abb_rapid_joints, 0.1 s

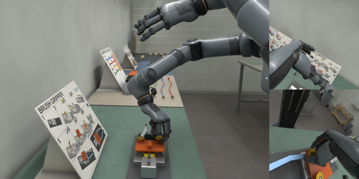R joints 69 51 -77 89 121 -74 -91, 504 -107 85, -1 0 -100, -68 74 0, 24, tips 17 24 124, 25 66 125, 6 64 125, -13 40 67. L joints 77 57 -33 119 -127 89 -54, 539 3 501, 49 -68 -55, -80 -60 4, 96, tips 17 13 122, 29 -106 123, 6 -107 125, -18 -107 121. Torso joints 686. Base. Camera 599 853 505, 0 -97 -23, -100 0 0
T_ROB_R: MoveAbsJ [68.5,51.4,-77.2,89.4,121.3,-73.9,-90.7], vmax, fine, tool0;
T_ROB_R: g_MoveTo 24.4;
T_ROB_R: Set_thumb [16.5,24.2,124.0];
T_ROB_R: Set_index [25.2,66.1,125.0];
T_ROB_R: Set_middle [5.6,64.1,125.5];
T_ROB_R: Set_ring [-13.1,40.4,66.8];
T_ROB_L: MoveAbsJ [76.5,57.3,-33.5,118.9,-127.1,88.6,-54.1], vmax, fine, tool0;
T_ROB_L: g_MoveTo 96.0;
T_ROB_L: Set_thumb [16.8,12.6,122.0];
T_ROB_L: Set_index [29.1,-106.0,123.5];
T_ROB_L: Set_middle [5.6,-106.9,124.6];
T_ROB_L: Set_ring [-18.0,-107.0,121.0];
Set_torso [686.1];
Set_base [0.0,0.0,0.0];

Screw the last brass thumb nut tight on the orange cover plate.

T_ROB_R: MoveAbsJ [67.9,59.1,-79.4,98.8,119.5,-58.2,-72.2], vmax, fine, tool0;
T_ROB_R: g_MoveTo 6.9;
T_ROB_R: Set_thumb [18.5,45.2,118.0];
T_ROB_R: Set_index [24.2,56.1,122.0];
T_ROB_R: Set_middle [5.6,56.1,121.5];
T_ROB_R: Set_ring [-13.1,40.4,63.7];
T_ROB_L: MoveAbsJ [76.8,57.1,-33.5,118.7,-127.0,88.8,-54.1], vmax, fine, tool0;
Set_torso [684.7];
